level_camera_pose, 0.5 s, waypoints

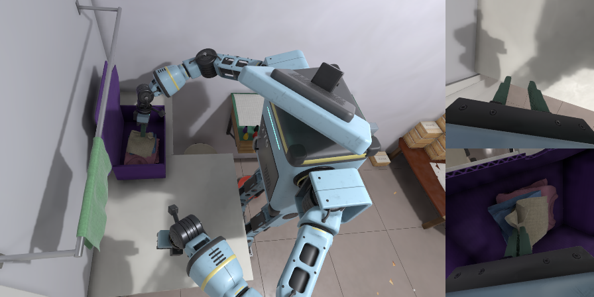R -244 1060 773, -7 93 -37, 5 -36 -93, 2. L -55 929 226, -26 96 5, 96 26 12, 36. Base. Camera 1139, 11 82 56, 99 -13 0
R439765443493593463505464407002 L486732307474596505596526512036 B500500500

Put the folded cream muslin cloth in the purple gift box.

R439765443493593463505464407017 L486732307474596505596525512036
